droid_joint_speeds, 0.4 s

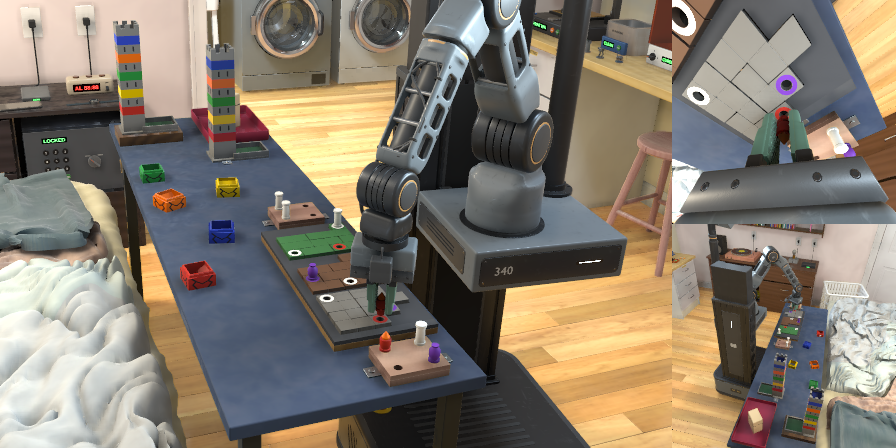R joints 54 25 120 0 35 -29, 286 -312 56, 0 0 -100, 42 91 0, 15. Torso joints 358. Base. Camera 1347 -699 707, -87 25 -42, 27 96 3

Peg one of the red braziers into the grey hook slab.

[0.00, 0.06, 0.00, 0.00, -0.06, 0.00, 1.00, 0.000, 0.000, 0.000, 0.000]
